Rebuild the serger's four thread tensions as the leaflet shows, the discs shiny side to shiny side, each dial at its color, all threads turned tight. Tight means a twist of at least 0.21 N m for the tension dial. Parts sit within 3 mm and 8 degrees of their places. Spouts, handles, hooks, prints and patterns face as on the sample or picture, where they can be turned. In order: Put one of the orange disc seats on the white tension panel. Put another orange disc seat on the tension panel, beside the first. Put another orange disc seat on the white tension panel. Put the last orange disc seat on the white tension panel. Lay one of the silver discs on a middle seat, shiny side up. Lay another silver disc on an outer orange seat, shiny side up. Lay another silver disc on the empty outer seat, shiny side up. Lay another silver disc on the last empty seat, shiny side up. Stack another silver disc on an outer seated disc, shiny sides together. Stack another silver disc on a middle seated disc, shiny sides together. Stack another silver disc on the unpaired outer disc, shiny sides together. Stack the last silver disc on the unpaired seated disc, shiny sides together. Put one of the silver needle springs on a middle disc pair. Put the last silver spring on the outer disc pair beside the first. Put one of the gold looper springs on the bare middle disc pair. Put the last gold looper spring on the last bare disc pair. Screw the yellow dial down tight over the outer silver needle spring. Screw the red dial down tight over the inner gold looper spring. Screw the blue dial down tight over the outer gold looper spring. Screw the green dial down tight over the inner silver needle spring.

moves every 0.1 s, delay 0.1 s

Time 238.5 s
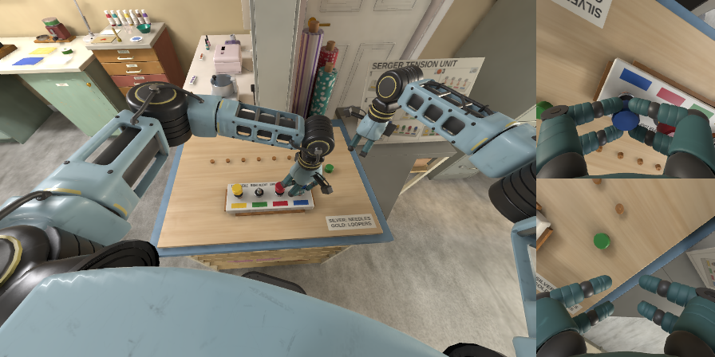C557 R573609352500600500559500581028t519478609i519522609m481522609r481478609e595550278 L525621321499600500405499468005t518511607i519490607m481490607r481511607e450552320 E515557

Lt500507502i500493501m500493501r500506501
Lt500507502i500492502m500492502r500508502
Lt500506502i500492502m500492502r500507502
Lt500502501m500495501
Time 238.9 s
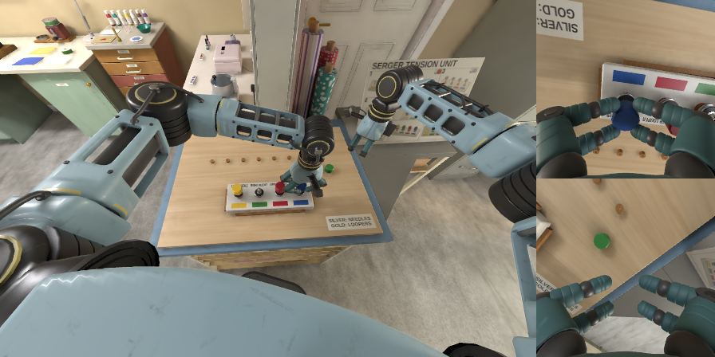C557 R573609352500600500559500581028t519478609i519522609m481522609r481478609e595550278 L525621321499600500402500481018t518517608i519484608m481484608r481516608e450552320 E515557

Li500499501m500499501r500501501
L500499499500496500500m500501500
L499499499500478500500r500499500
L499499499500457500500i500501500
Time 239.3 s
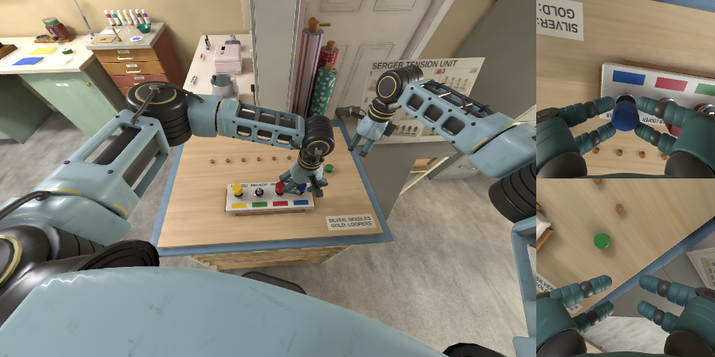C557 R573609352500600500559500581028t519478609i519522609m481522609r481478609e595550278 L525621321499600500403499478021t519519609i519481609m481481609r481519610e450552320 E515557

L499499499500442500500
L499499499501436500500
L499499499501435500500
L499499499501435499500
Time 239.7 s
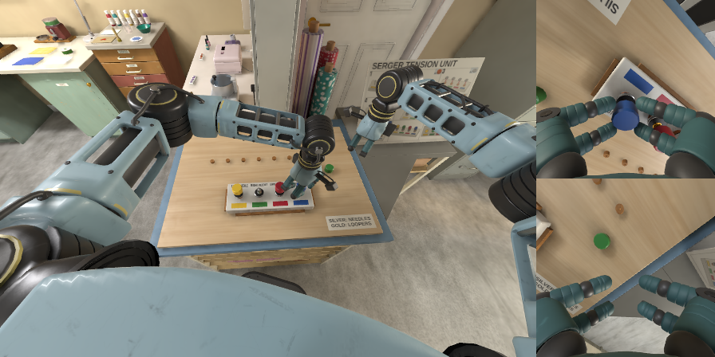C557 R573609352500600500559500581028t519478609i519522609m481522609r481478609e595550278 L525621321499600500447499415020t519518609i519482609m481482609r481518609e450553320 E515557

L500499499501435499500e500501500
L500500499501435499500
L500500499501434500500
L499499499500434500500
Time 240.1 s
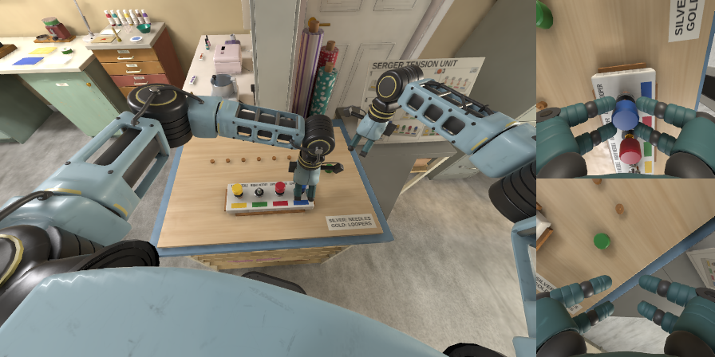C557 R573609352500600500559500581028t519478609i519522609m481522609r481478609e596550278 L525620321499600500513500401020t519518609i519482609m481482609r481518609e450553320 E515557

L499499499500435499500
L499499500501435499500
L499499499501435500500
L499499499501435500500
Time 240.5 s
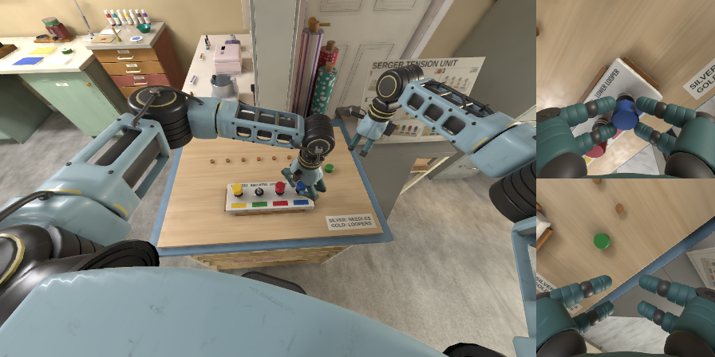C557 R573609352500600500559500581028t519478609i519522609m481522609r481478609e596550278 L525620321500600500580500441020t519518609i519482609m481482609r481518609e449554320 E515557

L499499499500435500500e501500500
L499500499501435500500
L499500499501434500500
L499499499501434500500
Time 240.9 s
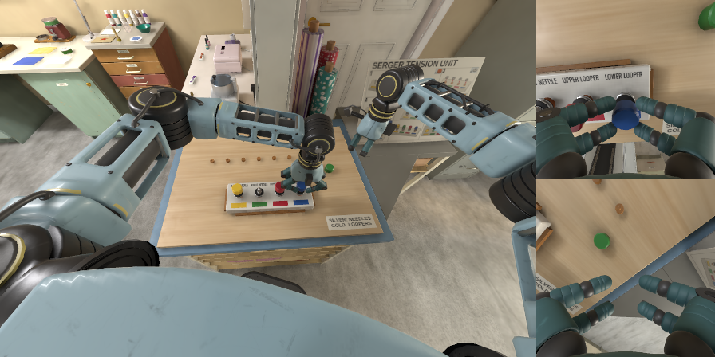C557 R573609352500600500559500581028t519478609i519522609m481522609r481478609e595550278 L525620321499600500597501526020t519518609i519482609m481482609r481518609e449554320 E515557

L500499499500435499500
L500499499500435499500
L499500499500435500500
L499500499501435500500
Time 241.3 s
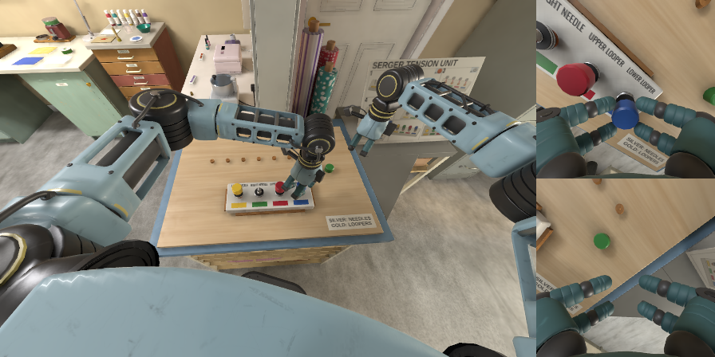C557 R573609352500600500559500581028t519478609i519522609m481522609r481478609e596550278 L525620321500600500557500582020t519518609i519482609m481482609r481518609e449555320 E515557

L499499499501435500500
L500499499501438500500t500495500i500505500m500505500r500495500
L499499499500456500500
L499500499500476500500t500495500i500505500m500505500r500495500
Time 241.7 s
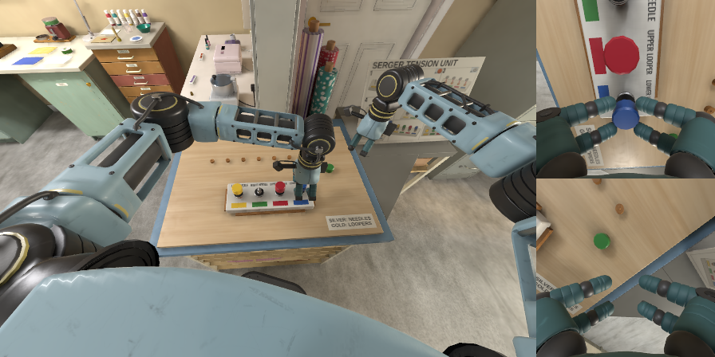C557 R573609352500600500559500581028t519478609i519522609m481522609r481478609e596550278 L525620321499600500478500598014t519515609i519485609m481485609r481515609e449557320 E515557

Lt500495500i500505500m500505500r500495500
Lt500499499i500501499m500501499r500499499
L499501499t500497497i500506495m500506495r500494495
L499501499500504500500t500493493i500512490m500512490r500488490
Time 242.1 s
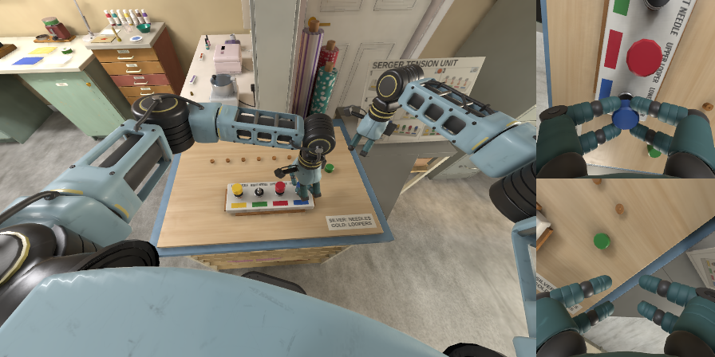C557 R573609352500600500559500581028t519478609i519522609m481522609r481478609e595550278 L525620321499600500471500596009t519513609i519487609m481487609r481513610e449557320 E515557

L500501499500522500500t500491492i500515488m500515488r500485487
L499499499500543500500t500492494i500513490m500512491r500487490
L499499499500559500500t500492495i500513490m500513491r500486490
L499499499499564500500
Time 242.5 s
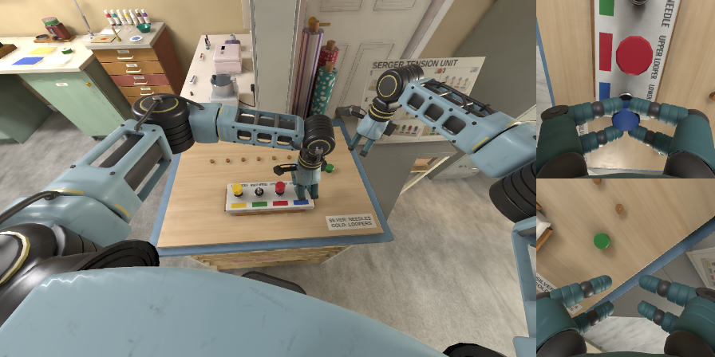C557 R573609352500600500559500581028t519478609i519522609m481522609r481478609e596550278 L525620321499600500503500600004t519510607i519490607m481490607r481511607e449556320 E515557

L499499499499565500500m500513490r500486489
L499499499500565500500
L499499499500565500500
L499499499500565500500
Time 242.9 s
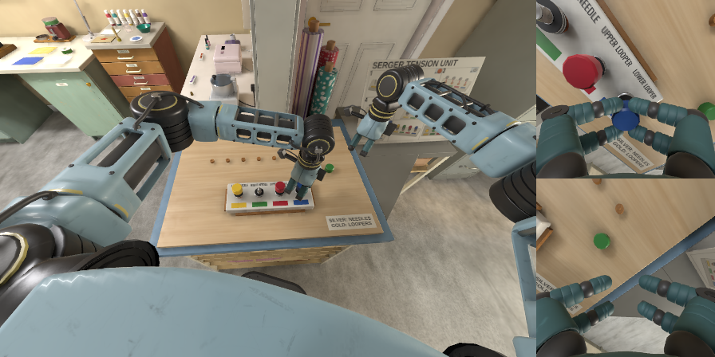C557 R573609352500600500559500581028t519478609i519522609m481522609r481478609e595550278 L525620321500600500573500568004t519510607i519490607m481490607r481511608e449555320 E515557

L500499499500566500500
L500499499500566500500
L499499499500565500500
L499499499500565500500
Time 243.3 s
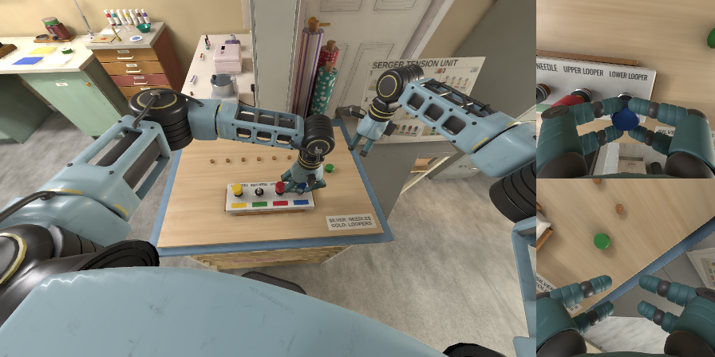C557 R573609352500600500559500581028t519478609i519522609m481522609r481478609e596550278 L525620321500600500599500485004t519510607i519490607m481490607r481511608e449554320 E515557

L499499499500565500500
L499499499500565501500
L499499499500565501500
L499500499499566501500
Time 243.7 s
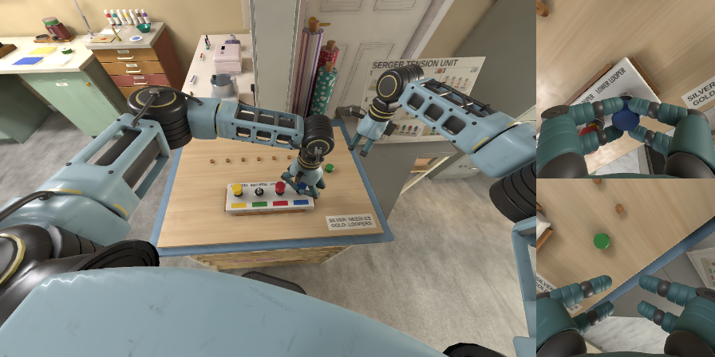C557 R573609352500600500559500581028t519478609i519522609m481522609r481478609e595550278 L525620321499600500567501425004t519510607i519490607m481490607r481511608e449553320 E515557

L499500499499566500500
L499499499499566500500
L499499499500565500500
L499500499500564500500
